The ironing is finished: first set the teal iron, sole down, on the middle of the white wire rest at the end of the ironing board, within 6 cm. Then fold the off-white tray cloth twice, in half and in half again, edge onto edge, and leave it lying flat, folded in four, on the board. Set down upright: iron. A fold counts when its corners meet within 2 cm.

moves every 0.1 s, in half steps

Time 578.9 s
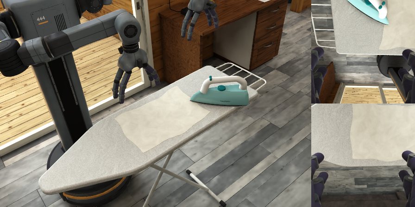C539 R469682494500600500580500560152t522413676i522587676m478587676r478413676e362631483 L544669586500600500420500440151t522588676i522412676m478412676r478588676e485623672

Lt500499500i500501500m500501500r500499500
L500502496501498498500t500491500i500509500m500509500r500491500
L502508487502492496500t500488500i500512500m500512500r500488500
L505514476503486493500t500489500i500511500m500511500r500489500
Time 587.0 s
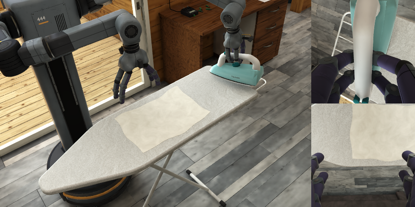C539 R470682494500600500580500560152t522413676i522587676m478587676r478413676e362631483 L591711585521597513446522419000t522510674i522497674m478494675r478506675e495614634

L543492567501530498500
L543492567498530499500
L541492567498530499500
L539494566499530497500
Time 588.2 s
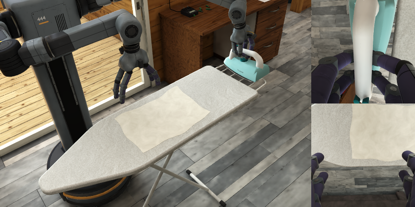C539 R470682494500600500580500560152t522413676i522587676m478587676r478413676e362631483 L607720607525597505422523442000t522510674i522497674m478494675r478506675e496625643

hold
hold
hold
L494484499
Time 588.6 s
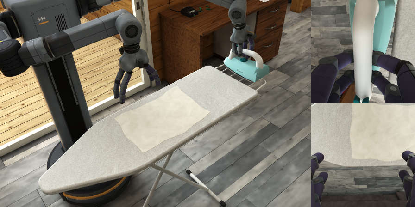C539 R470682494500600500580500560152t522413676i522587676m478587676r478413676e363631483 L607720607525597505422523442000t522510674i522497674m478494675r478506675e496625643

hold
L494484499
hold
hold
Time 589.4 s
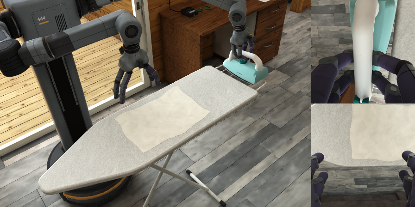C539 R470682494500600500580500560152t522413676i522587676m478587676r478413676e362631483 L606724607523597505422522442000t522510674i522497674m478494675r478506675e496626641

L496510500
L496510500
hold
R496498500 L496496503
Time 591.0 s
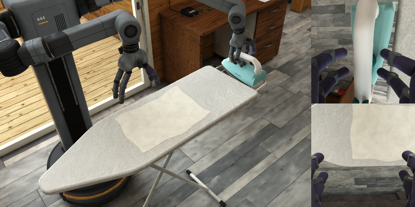C539 R469682494500600500580500560152t522413676i522587676m478587676r478413676e362631483 L606727607524597505422522442065t522543676i522458676m478459676r478541676e497628640

hold
hold
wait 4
L502502501e499496493
hold
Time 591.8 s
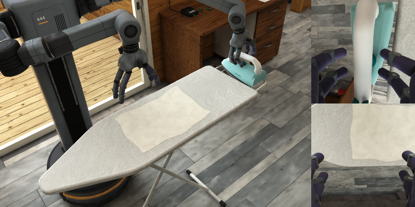C539 R469682494500600500580500560152t522413676i522587676m478587676r478413676e362631483 L606727607524597505422522442065t522542676i522458676m478458676r478542676e497627640

hold
hold
hold
R500496500 L499496502
R500484500e500484500 L500484500e500484500
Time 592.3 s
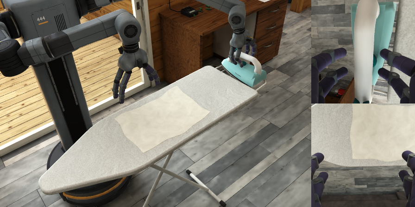C539 R470681494500600500580500560152t522413676i522587676m478587676r478413676e363631483 L606727607524597505422522442065t522542676i522458676m478458676r478542676e497627639

R498468499e498466499 L498468499e500466500
R497456501e498456499 L498456499e500454500
R497452501e500454500 L497450501e499452502
R498450499e500454500 L498450499e499452502
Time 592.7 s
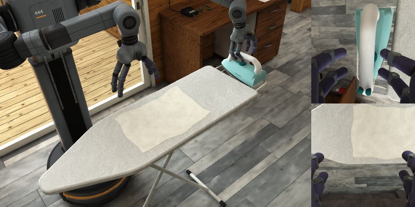C539 R469674494500600500580500560152t522413676i522587676m478587676r478413676e363622483 L606719607524597505422522442065t522542676i522458676m478458676r478542676e497618639

R500460500e500458500 L500460500e500458500
R500476500e500472500 L500476500e501474498
L500492500
hold
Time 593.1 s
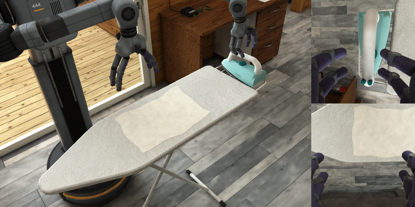C539 R469667494500600500580500560152t522413676i522587676m478587676r478413676e362616483 L606712607524597505422522442066t522542676i522458676m478458676r478542676e497612639

hold
hold
hold
Rt500507500i500494500m500494500r500506500 L492496498500496500500t500502500i500498500m500498500r500502500
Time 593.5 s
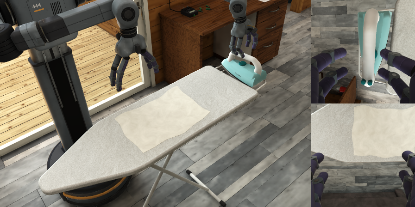C539 R469667494500600500580500560152t522413676i522587676m478587676r478413676e362616483 L606712607524597505422522442066t522542676i522458676m478458676r478542676e497612639

Rt500512500i500488500m500488500r500512500 L485496495500490500500
Rt500511500i500489500m500489500r500511500 L473496491497482501500m500498500r500502500
Rt500508500i500489500m500489500r500511500 L461492488496476503500
R496504503500496500500t500505500i500489500m500489500r500511500 L451490487496470503500
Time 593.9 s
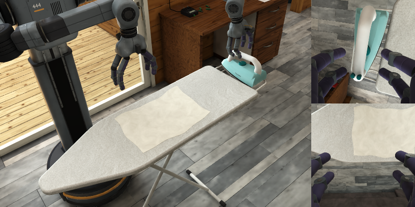C539 R470667494500600500580500560129t522426676i522574676m478574676r478426676e362616483 L601711605522597506430521432069t522544676i522456676m478456676r478544676e496608642

R493510505500488500500t500505500i500489500m500489500r500511500 L447490485496466503500
R488520510500480500500t500506500i500489500m500489500r500511500 L445492485496464505500
R487526514500474500500t500507500i500489500m500489500r500511500 L446490483496464505500
R485532517501468498500t500508500i500489500m500489500r500511500 L448490484497466505500
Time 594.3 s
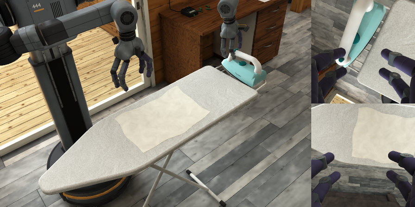C539 R467671497500600500569500573104t522435676i522558676m478558676r478442676e361619482 L587709601518598508453516413069t522544676i522456676m478456676r478544676e493601647

R482536518503464499500t500508500i500489500m500489500r500511500 L448490484497466505500
R482536518502464501500t500509500i500489500m500489500r500511500 L445492485496464505500
R482536518500464500500t500509500i500495500m500495500r500505500 L446490483496464505500
R482536518500464500500t500509500i500495500m500495500r500505500e484512492 L447492485496466505500
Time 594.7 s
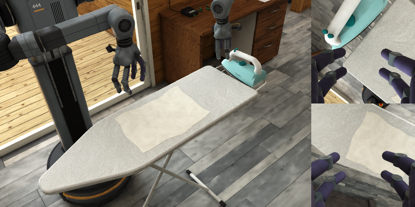C539 R463680501500600501546499589082t522446676i522547676m478547676r478453676e357623480 L575707598513599509478512403069t522544676i522456676m478456676r478544676e491596649

R482536518502464501500t500509500e487512494 L447492485496466505500
R481536520502464501500t500502499i500494499m500494499r500506499e489512495 L447492485496466505500
R482536518501464498500t500512498i500480496m500480496r500520496 L448490484496466505500
R482534518501464498500t500503499i500496499m500496499r500504499 L448492484496464505500
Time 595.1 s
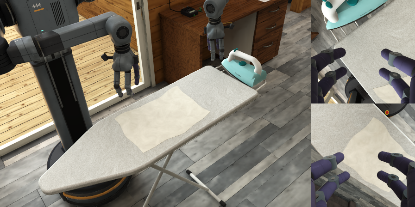C539 R460688505500600502519498598059t522457675i522535674m478535674r478465674e354626479 L564706594508599508504508400069t522544676i522456676m478456676r478544676e489591652

R481534520502464501500t500502501i500506501m500506501r500494501 L447494485496464505500
R482534518502464501500 L449496486497466505500
R485534517500464500500 L450500485496466505500
R485536517500464500500 L450504485496466505500
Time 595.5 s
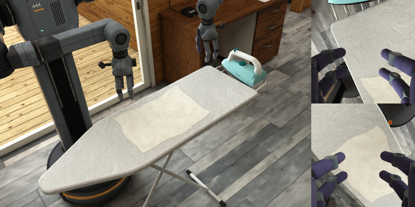C539 R456696509499600502491498600069t522456676i522544676m478544676r478456676e352630478 L552705591503600506530505405069t522544676i522456676m478456676r478544676e487587654

R483534516502464501500 L452504485496464503500
R483532516503464499500 L453506486496464503500
R483532516501464498500e488508497 L451510487496466505500
R483534516500464500500e492508498 L443518484496474505500
